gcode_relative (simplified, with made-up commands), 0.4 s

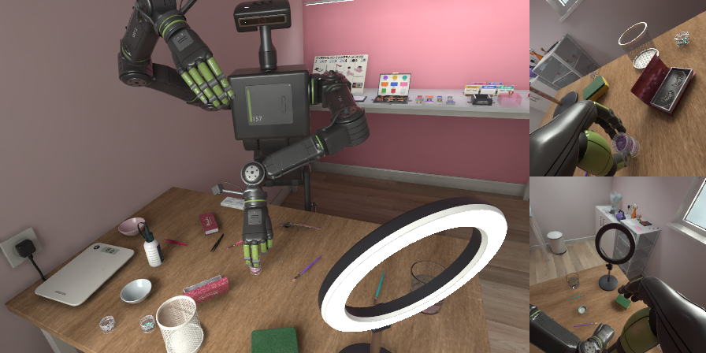R 520 -56 494, -24 39 -89, 92 37 -8, 96, tips 15 -12 123, 21 106 124, 4 106 125, -13 107 122, -28 104 102. L 557 -26 54, 1 0 -100, -100 -8 -1, 22, tips 15 -28 124, 24 -66 125, 6 -65 125, -10 -41 57, -21 -40 52. Base. Camera 1202 111 621, -89 -12 -45, -10 99 -8

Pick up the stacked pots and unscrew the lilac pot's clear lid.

T2 G91 G1 X-0.4 Y0.5 Z47.8 A0.0 B0.0 C0.0 S7.5
T2 M100 (ring) -0.9 -0.7 -0.4
T2 M100 (little) -0.4 -1.0 -0.8
